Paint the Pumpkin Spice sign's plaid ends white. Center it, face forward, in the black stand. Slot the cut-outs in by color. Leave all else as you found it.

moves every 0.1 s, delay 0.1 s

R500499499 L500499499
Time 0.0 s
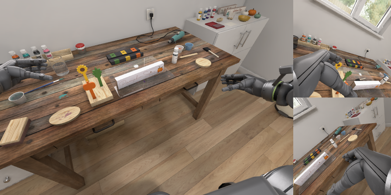C548 R568577339413540529540521589081t513490603i518589604m503590605r489590602l476588586e610597243 L422557330574540555560500420081t513510603i518411604m503411605r489410602l476412586e382591235 E485548

E510503
E531508
E553514
E561516
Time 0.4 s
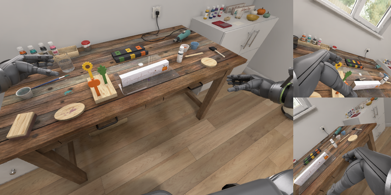C549 R575577335415540535545521587081t513490603i518589604m503590605r489590602l476588586e611597236 L429557335577540550554500416081t513510603i518411604m503411605r489410602l476412586e383591242 E489549

E547513
hold
hold
hold
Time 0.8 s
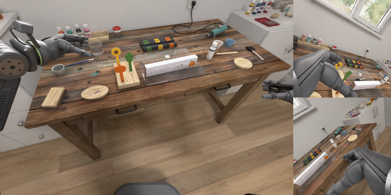C552 R594576319423540550561521576081t513490603i518589604m503590605r489590602l476588586e610596216 L450556347585540535538500407081t513510603i518411604m503411605r489410602l476412586e388590265 E500552

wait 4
R500497499 L500497499
R500492499e500493500 L500492499e500493500
R500485499e500485500 L500485499e500486499
R499478499e499478500 L499478499e500478499
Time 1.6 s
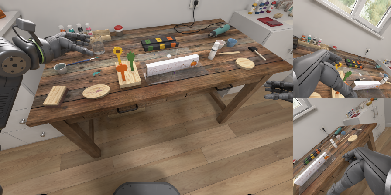C552 R594575318424540551561521576081t513490603i518589604m503590605r489590602l476588586e610596215 L451555347585540534537500407081t513510603i518411604m503411605r489410602l476412586e388589266 E500552

R499472499e500473500 L499472499e500473500
R499466499e502469502 L499466499e500469503
R500465499e503468502 L500465499e500468503
R500467499e502469501 L500467499e500470502
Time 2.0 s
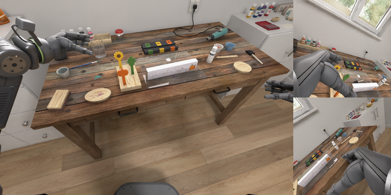C552 R594575318424540551561521576081t513490603i518589604m503590605r489590602l476588586e610596215 L451555347585540534537500407081t513510603i518411604m503411605r489410602l476412586e388589266 E500552

R500470499e501471501 L500470499e500471501
R500471499e500472501 L500471499e500472500
R500470499e500472500 L500471499e500472500
R499470499e500471500 L499470499e500471500
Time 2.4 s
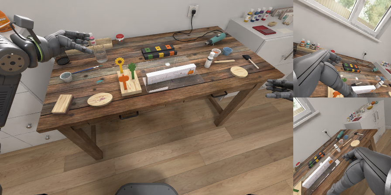C552 R594574318424540551561521576081t513490603i518589604m503590605r489590602l476588586e611595216 L451554347585540534537500407081t513510603i518411604m503411605r489410602l476412586e388589267 E500552

R499470499e500471500 L499470498e500471500
R499471499e500471500 L499471498e500472500
R500472499e500472500 L500472498e500472500
R500473499e500472500 L500473499e500473500
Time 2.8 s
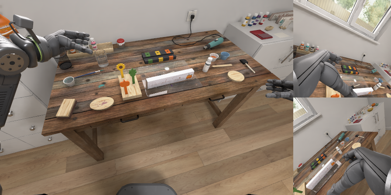C552 R594574318424540551561521576081t513490603i518589604m503590605r489590602l476588586e611595216 L451554347585540534537500407081t513510603i518411604m503411605r489410602l476412586e388589266 E500552

R500474499e499473499 L500473499e500473499
R500471499e500472500 L500471499e500472500
R500471499e500472500 L499471499e500472500
R499471499e500472500 L500472499e500472500
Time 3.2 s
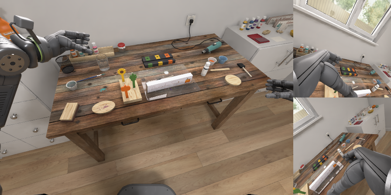C552 R594574319424540551561521576081t513490603i518589604m503590605r489590602l476588586e610595216 L451554347585540534537500407081t513510603i518411604m503411605r489410602l476412586e388589266 E500552

R499475499e498473498 L499475499e500474498
R499480499e497477497 L500481499e500478496
R500487498e497484498 L499487499
Re499492499
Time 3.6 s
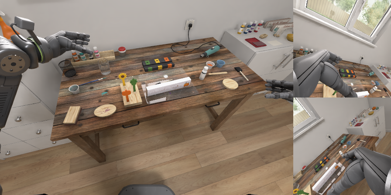C552 R594575319424540550561521576081t513490603i518589604m503590605r489590602l476588586e610596215 L451555347585540534537500407081t513510603i518411604m503411605r489410602l476412586e388589266 E500552

R500497499 L500497499
hold
hold
hold
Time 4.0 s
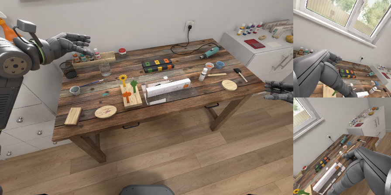C552 R594576318424540550561521576081t513490603i518589604m503590605r489590602l476588586e610596215 L451556347585540534537500407081t513510603i518411604m503411605r489410602l476412586e388590265 E500552

hold
B502498501
B506493503
B512487506
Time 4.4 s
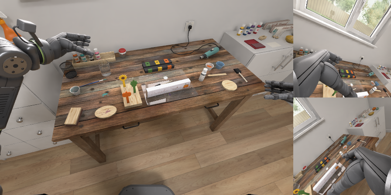C552 R594576319424540551561521576081t513490603i518589604m503590605r489590602l476588586e610596215 L451556347585540534537500407081t513510603i518411604m503411605r489410602l476412586e388590266 E500552

B519480508
B525473511
B530467514
B535463517
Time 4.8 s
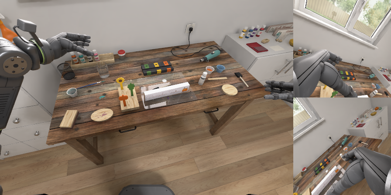C552 R594576319424540551561521576081t513490603i518589604m503590605r489590602l476588586e609596214 L451556348585540534537500407081t513510603i518411604m503411605r489410602l476412586e387590265 E500552

B540459518
B543455520
B546451521
B548449522
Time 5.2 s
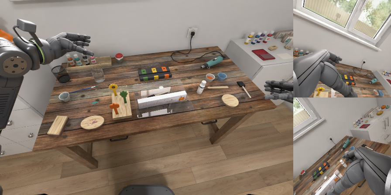C552 R594576319424540551561521576081t513490603i518589604m503590605r489590602l476588586e608596212 L451556347585540534537500407081t513510603i518411604m503411605r489410602l476412586e386590264 E500552

B549448522
B549448523
B549449522
L498499498 B548450522
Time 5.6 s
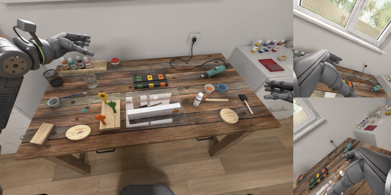C552 R594576319424540550561521576081t513490603i518589604m503590605r489590602l476588586e607596212 L451556347585540534537500407081t513510603i518411604m503411605r489410602l476412586e385590264 E500552

B545452521
B542456519
B538460517
B534464515
